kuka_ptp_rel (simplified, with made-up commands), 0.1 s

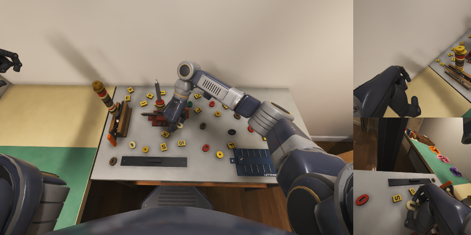R joints 10 57 -71 65 90 -99 -85, 391 -1 832, -11 -13 -98, -76 65 0, 12, tips 18 27 107, 18 65 108, 6 43 65, -10 41 58, -21 41 53. L joints 85 73 -46 83 83 -96 -19, 419 499 1079, -1 -9 -100, -98 18 0, 26, tips 16 -19 107, 16 -75 108, 6 -44 74, -10 -40 66, -21 -39 59. Torso joints 570. Base. Head 1 60. Camera 100 3 1414, 50 1 -87, 2 -100 0

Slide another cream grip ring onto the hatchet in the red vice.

R: PTP_REL {A1 1.07, A2 0.38, A3 0.86, A4 3.14, A5 0.68, A6 0.78, A7 5.68}
R: GRIP(0.0)
L: PTP_REL {A1 -0.04, A2 0.13, A3 0.06, A4 -0.05, A5 0.06, A6 -0.06, A7 0.06}
L: GRIP(25.4)
SET_torso({t1 -0.9})
